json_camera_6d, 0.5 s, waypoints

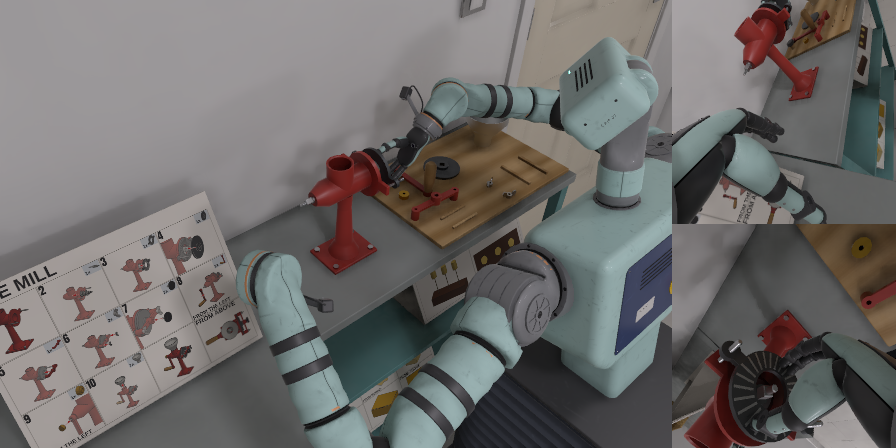R 91 -121 1291, -78 42 -47, 0 75 67, 58, tips 13 4 104, 18 74 106, 3 75 106. L -76 142 1036, 0 74 67, -1 67 -74, 81, tips 13 10 103, 18 -89 104, 3 -89 105. Base. Camera 1779, 0 -75 -67
{"right": {"position": [0.091, -0.121, 1.291], "rotation": [-0.630, -0.519, 0.578, -0.005, 0.747, 0.665], "gripper": 0.058, "thumb": [0.013, 0.004, 0.104], "index": [0.018, 0.074, 0.106], "middle": [0.003, 0.075, 0.106]}, "left": {"position": [-0.076, 0.142, 1.036], "rotation": [1.000, 0.010, -0.009, -0.013, 0.668, -0.744], "gripper": 0.081, "thumb": [0.013, 0.010, 0.103], "index": [0.018, -0.089, 0.104], "middle": [0.003, -0.089, 0.105]}, "base": [0.000, 0.000, 0.000]}

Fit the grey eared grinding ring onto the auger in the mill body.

{"right": {"position": [0.073, -0.110, 1.281], "rotation": [-0.629, -0.519, 0.579, -0.004, 0.747, 0.665], "gripper": 0.059, "thumb": [0.013, 0.004, 0.104], "index": [0.017, 0.075, 0.105], "middle": [0.004, 0.074, 0.106]}, "left": {"position": [-0.076, 0.142, 1.036], "rotation": [1.000, 0.009, -0.009, -0.013, 0.668, -0.744], "gripper": 0.081, "thumb": [0.013, 0.010, 0.103], "index": [0.018, -0.089, 0.104], "middle": [0.003, -0.089, 0.105]}, "base": [0.000, 0.000, 0.000]}
